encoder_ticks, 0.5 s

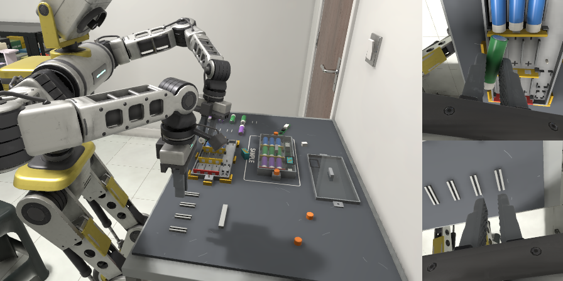R joints 123 73 -119 121 -80 88 -125, 360 -309 120, 0 0 -100, -17 -98 0, 15. L joints 106 20 -110 94 -64 73 130, 407 31 81, -17 -9 -98, 89 -45 -11, 17. Torso joints 383. Base. Camera 421 -858 516, 0 89 -45, 100 0 1
3453,2875,691,3421,1135,3044,629,15,3251,2273,794,3118,1317,2882,3529,17,383,0,0,2048

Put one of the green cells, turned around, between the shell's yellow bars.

3452,2875,691,3421,1134,3042,629,15,3246,2252,760,3122,1317,2797,3711,12,384,0,0,2048
